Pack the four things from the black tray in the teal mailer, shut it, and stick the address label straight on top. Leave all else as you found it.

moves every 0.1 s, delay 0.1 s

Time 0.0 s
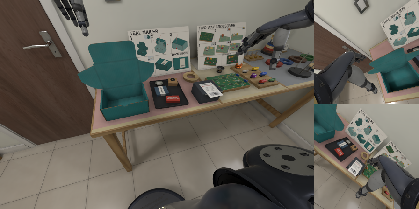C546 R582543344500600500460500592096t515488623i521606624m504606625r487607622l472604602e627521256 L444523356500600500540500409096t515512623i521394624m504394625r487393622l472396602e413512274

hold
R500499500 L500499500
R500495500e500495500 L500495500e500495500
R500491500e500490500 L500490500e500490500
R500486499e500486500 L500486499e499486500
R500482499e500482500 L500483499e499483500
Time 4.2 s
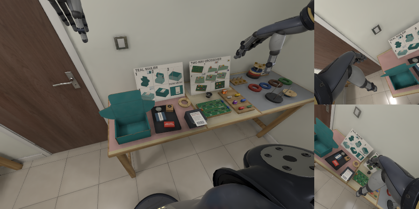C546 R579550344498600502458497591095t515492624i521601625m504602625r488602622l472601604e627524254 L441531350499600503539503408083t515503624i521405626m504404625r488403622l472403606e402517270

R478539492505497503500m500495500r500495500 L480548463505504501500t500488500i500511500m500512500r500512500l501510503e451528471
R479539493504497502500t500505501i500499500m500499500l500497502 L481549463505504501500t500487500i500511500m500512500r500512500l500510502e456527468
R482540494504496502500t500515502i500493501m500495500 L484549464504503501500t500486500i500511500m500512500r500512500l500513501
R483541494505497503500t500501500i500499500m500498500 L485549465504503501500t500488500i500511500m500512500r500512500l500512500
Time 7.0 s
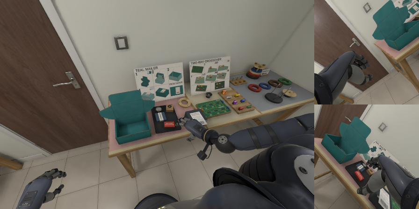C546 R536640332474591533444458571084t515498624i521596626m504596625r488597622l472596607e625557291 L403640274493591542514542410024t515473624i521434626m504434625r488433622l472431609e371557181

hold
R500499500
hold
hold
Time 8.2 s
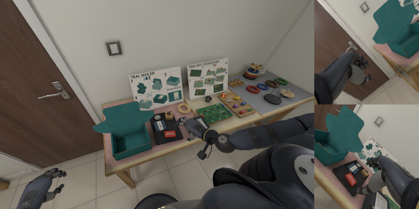C547 R536640332474591533444458571084t515498624i521596626m504596625r488597622l472596607e626557290 L403640274494591541514542410024t515473624i521434626m504434625r488433622l472431609e371557180

L501499496 B528499487
B513500495
hold
L501498496
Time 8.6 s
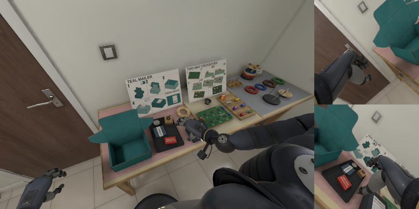C546 R536640332474591533444458571084t515498624i521596626m504596625r488597622l472596607e626557290 L403640274493591542514542410024t515473624i521434626m504434625r488433622l472431609e371557180

hold
hold
hold
R495504518498489495500t500506500i500496500m500495500r500495500l500495502
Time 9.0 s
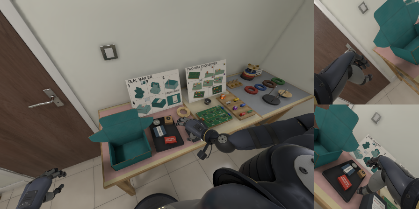C546 R536640332474591533444458571084t515498624i521596626m504596625r488597622l472596607e626557291 L403640274493591542514542410024t515473624i521434626m504434625r488433622l472431609e371557181

R490507534496478490500
R488506541494474489500t500506500i500496500m500495500r500495500
R487505540494475490500t500503500i500496500m500496500r500496500
R489502531497481493500t500502500i500496500
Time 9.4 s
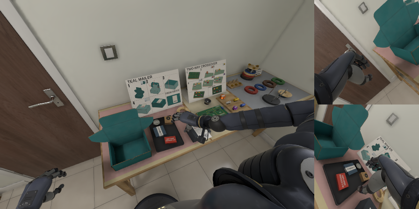C546 R531643347479596518417473549072t515504624i521591626m504591625r488591622l472590609e619554302 L403639274493591542514542410024t515473624i521434626m504434625r488433622l472431609e371557181

R493501519499488495500t500504500i500499500m500499500r500498500
R496500511499493497500t500510500i500497500m500498500
R498501509499494497500t500500501i500499500m500499500
R498503510498493497500t500497500e491497512
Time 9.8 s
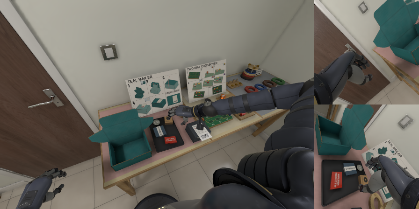C546 R529643354483598513410479537063t515510624i521588626m504588625r488589622l472590609e613550311 L403640274493591542514542410024t515473624i521434626m504434625r488433622l472431609e371557181

R497503511498493497500e490499511
R497503511498494496500e491500510
R495502515499491496500e489502512
R492504526497483493500e477508523
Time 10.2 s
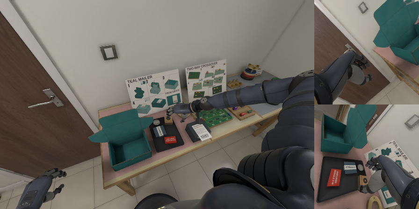C546 R528645359487599509405485527068t515505624i521588626m504588625r488589622l472590609e608550316 L403640274493591542514542410024t515473624i521434626m504434625r488433622l472431609e371557181

R488508537496477490500e463514531 Le499500500
R487517540495478489500e453520534
R487524536496482492500e451524530
R489531526498490496500
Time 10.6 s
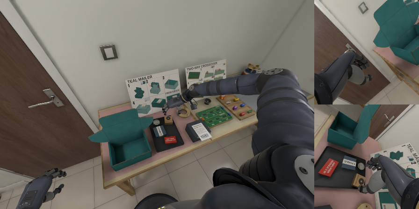C546 R523651374499600500400499497068t515505624i521588626m504588625r488589622l472590609e590558329 L403640274493591542514542410024t515473624i521434626m504434625r488433622l472431609e371557181

R494531515
R499519506501500500500
hold
hold
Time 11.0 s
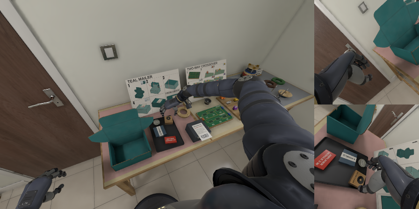C546 R521660378500600500400500494068t515505624i521588626m504588625r488589622l472590609e582565332 L403639274493591542514542410024t515473624i521434626m504434625r488433622l472431609e371557181

hold
R500508501
R501515502
R501519501
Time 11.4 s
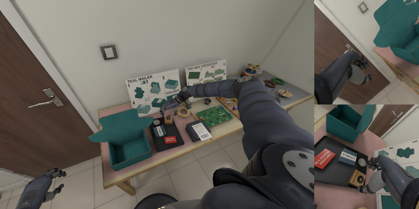C546 R522663379500600500400500494068t515505624i521588626m504588625r488589622l472590609e581568332 L403639274493591542514542410024t515473624i521434626m504434625r488433622l472431609e371557181

R501519502
R501519501
R500519500
R500519500
